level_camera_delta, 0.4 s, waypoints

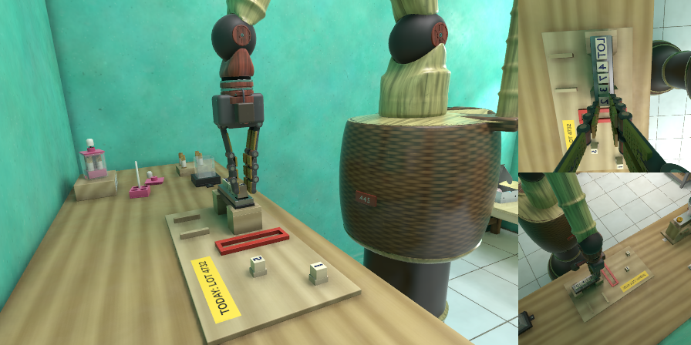R -42 183 612, 0 100 0, 93 0 38, 18. Camera 295, -1 26 97, 100 4 0

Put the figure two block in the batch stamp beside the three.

R500511500500499500482
